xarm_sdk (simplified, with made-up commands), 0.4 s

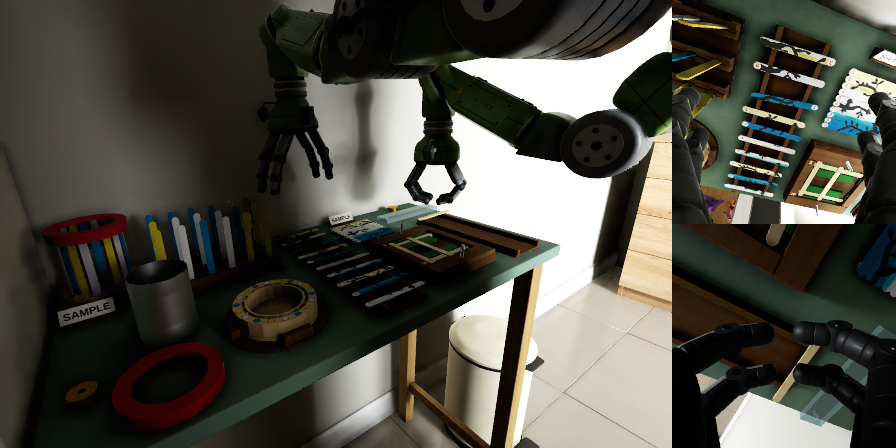R 493 -134 65, -1 0 -100, 85 52 -1, 12, tips 18 -14 130, 18 14 131, -18 14 131, -18 -14 131. L 588 151 147, 0 0 -100, 32 -95 0, 126, tips 18 74 147, 18 -74 147, -18 -74 147, -18 74 147. Base. Camera -18 440 280, 81 -50 -33, -54 -84 -4
right.set_servo_cartesian([493.5, -134.4, 64.9, -179.7, -0.4, 121.6])
right.set_gripper_position(84)
right.move_thumb(18.4, -14.1, 130.1)
right.move_index(18.4, 14.4, 130.6)
right.move_middle(-18.4, 14.4, 130.5)
right.move_ring(-18.4, -14.3, 130.6)
left.set_servo_cartesian([588.0, 151.4, 147.1, 180.0, 0.0, 18.5])
left.set_gripper_position(850)
left.move_thumb(18.4, 74.0, 146.6)
left.move_index(18.4, -74.1, 146.5)
left.move_middle(-18.4, -74.1, 146.5)
left.move_ring(-18.4, 74.1, 146.5)
base.move(0.0, 0.0, 0.0)

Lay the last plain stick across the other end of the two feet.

right.set_servo_cartesian([534.6, -183.0, 48.6, -180.1, -0.3, 95.6])
right.set_gripper_position(81)
right.move_thumb(18.4, -13.5, 130.0)
right.move_index(18.4, 13.9, 130.5)
right.move_middle(-18.4, 14.5, 130.5)
right.move_ring(-18.4, -14.4, 130.5)
left.set_servo_cartesian([588.3, 151.2, 146.9, 180.0, 0.0, 18.5])
base.move(-0.1, 0.0, 0.0)
